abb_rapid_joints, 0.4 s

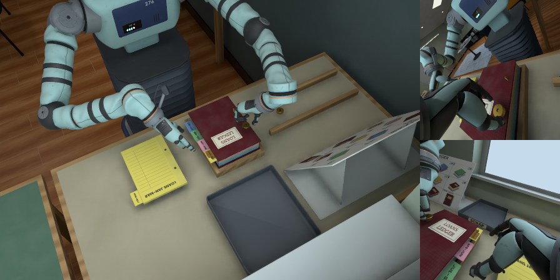R joints 58 44 -39 110 67 -82 97, 561 -57 905, 0 50 -87, 100 0 0, 45, tips 13 0 105, 13 79 105, 5 36 62. L joints 80 32 -40 47 148 -137 -47, 580 143 890, -1 0 -100, 65 76 0, 23, tips 13 -14 104, 12 -64 105, 6 -36 62. Torso joints 188. Base. Camera 1161 -244 1809, -52 23 -83, 47 88 -5
T_ROB_R: MoveAbsJ [58.2,43.6,-39.0,109.9,67.4,-81.6,97.3], vmax, fine, tool0;
T_ROB_R: g_MoveTo 45.3;
T_ROB_R: Set_thumb [13.1,-0.3,104.6];
T_ROB_R: Set_index [12.9,78.9,105.5];
T_ROB_R: Set_middle [5.3,36.3,62.4];
T_ROB_L: MoveAbsJ [80.3,31.7,-39.8,47.0,148.2,-136.8,-47.1], vmax, fine, tool0;
T_ROB_L: g_MoveTo 23.3;
T_ROB_L: Set_thumb [12.6,-14.4,104.4];
T_ROB_L: Set_index [12.3,-64.0,105.4];
T_ROB_L: Set_middle [5.6,-36.4,62.0];
Set_torso [187.8];
Set_base [0.0,0.0,0.0];

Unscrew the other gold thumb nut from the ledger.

T_ROB_R: g_MoveTo 45.6;
T_ROB_R: Set_thumb [13.0,-0.5,104.5];
T_ROB_R: Set_index [12.9,79.1,105.4];
T_ROB_R: Set_middle [4.5,36.3,62.5];
T_ROB_L: MoveAbsJ [79.2,30.5,-38.7,44.9,144.7,-135.1,-50.3], vmax, fine, tool0;
T_ROB_L: g_MoveTo 14.2;
T_ROB_L: Set_thumb [12.7,-20.2,104.4];
T_ROB_L: Set_index [12.6,-55.9,105.4];
T_ROB_L: Set_middle [5.6,-36.5,62.2];
Set_base [0.1,0.0,0.0];
